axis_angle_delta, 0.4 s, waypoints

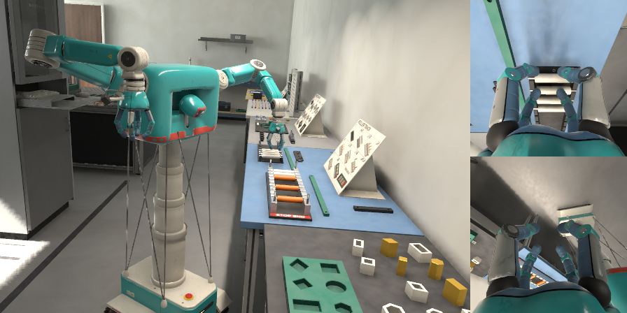R 302 -481 303, 1 -1 -100, -57 82 -1, 42, tips 0 -28 123, 28 0 123, 0 27 123, -28 0 123. L 290 471 91, -1 0 -100, -25 -97 0, 42, tips 0 27 123, 28 0 123, 0 -28 123, -28 0 123. Base. Camera 1125 -1227 559, -51 81 -27, 83 55 6

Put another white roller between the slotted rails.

right position: 0.0 0.0 0.0; gripper: 4.2; thumb: 0.0 0.0 0.0; index: 0.0 0.0 0.0; middle: 0.0 0.0 0.0; ring: 0.0 0.0 0.0
left position: -8.7 12.3 -1.7; rotation: 0.44 0.82 0.37 0.1; gripper: 4.2; thumb: 0.0 0.0 0.0; index: 0.0 0.0 0.0; middle: 0.0 0.0 0.0; ring: 0.0 0.0 0.0
base: 0.0 0.0 0.0
